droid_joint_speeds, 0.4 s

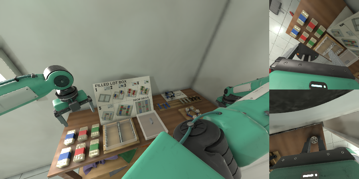R joints 49 120 -111 72 126 -43 57, -8 -916 17, -9 -15 -99, -87 50 0, 24. L joints 99 11 -84 98 99 -96 88, 497 -64 235, 0 0 -100, 0 -100 0, 110. Torso joints 540. Base. Camera 117 -64 588, 59 -56 -58, -69 -73 0

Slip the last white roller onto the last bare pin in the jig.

[-0.10, 0.13, 0.17, 0.11, -0.05, -0.08, 0.00, 1.00, 0.00, 0.00, 0.00, 0.00, 0.00, 0.00, 0.00, 0.00, 0.000, 0.000, 0.000, 0.000]
